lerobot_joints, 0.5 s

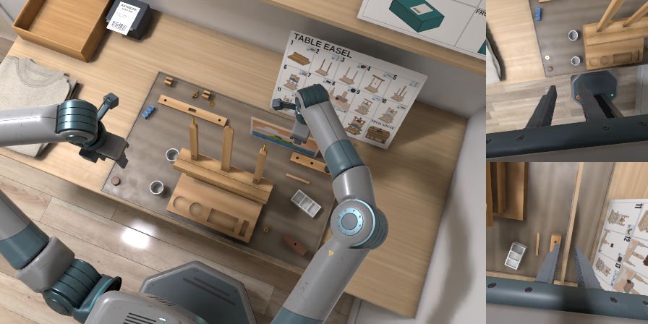R joints 113 12 -124 67 -57 75 -51, 729 -90 151, 0 0 -100, 100 9 0, 30. L joints 151 56 -113 122 132 -99 66, 389 298 366, 0 0 -100, 7 -100 0, 44. Torso joints 613. Camera 235 -135 1455, 25 12 -96, 43 -90 0
{"right_j1.pos": 113.4, "right_j2.pos": 11.7, "right_j3.pos": -123.7, "right_j4.pos": 66.8, "right_j5.pos": -56.9, "right_j6.pos": 75.1, "right_j7.pos": -51.2, "right_grip.pos": 23, "left_j1.pos": 151.2, "left_j2.pos": 55.7, "left_j3.pos": -113.0, "left_j4.pos": 121.8, "left_j5.pos": 132.4, "left_j6.pos": -98.5, "left_j7.pos": 66.3, "left_grip.pos": 34, "t1.pos": 613.1}

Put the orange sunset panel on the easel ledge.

{"right_j1.pos": 113.6, "right_j2.pos": 11.7, "right_j3.pos": -123.5, "right_j4.pos": 66.5, "right_j5.pos": -56.7, "right_j6.pos": 75.7, "right_j7.pos": -51.4, "right_grip.pos": 0, "left_j1.pos": 151.3, "left_j2.pos": 55.7, "left_j3.pos": -113.0, "left_j4.pos": 121.8, "left_j5.pos": 132.4, "left_j6.pos": -98.5, "left_j7.pos": 66.3, "left_grip.pos": 34, "t1.pos": 613.1}
